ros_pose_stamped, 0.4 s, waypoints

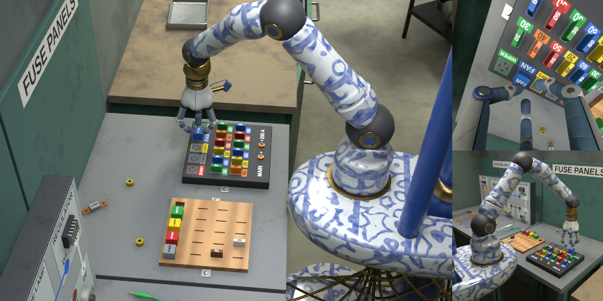R 509 -138 81, 1 0 -100, -12 99 0, 28, tips 0 -17 142, 22 9 145, -22 9 145. Base. Camera 181 1155 1212, 14 -72 -68, -98 -20 1
pose: {position: {x: 0.5089, y: -0.1383, z: 0.0808}, orientation: {x: -0.062, y: 0.998, z: -0.001, w: 0.006}}
gripper: {position: 0.0275}
thumb: {thumb_x: 0.0000, thumb_y: -0.0174, thumb_z: 0.1422}
index: {index_x: 0.0224, index_y: 0.0089, index_z: 0.1447}
middle: {middle_x: -0.0222, middle_y: 0.0087, middle_z: 0.1449}
base: {forward: 0.0000, left: 0.0000, turn_left: 0.000}

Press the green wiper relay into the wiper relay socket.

pose: {position: {x: 0.5019, y: 0.0233, z: 0.0918}, orientation: {x: -0.062, y: 0.998, z: 0.000, w: -0.001}}
gripper: {position: 0.0411}
thumb: {thumb_x: 0.0000, thumb_y: -0.0298, thumb_z: 0.1463}
index: {index_x: 0.0259, index_y: 0.0151, index_z: 0.1463}
middle: {middle_x: -0.0252, middle_y: 0.0145, middle_z: 0.1464}
base: {forward: 0.0000, left: -0.0001, turn_left: 0.000}
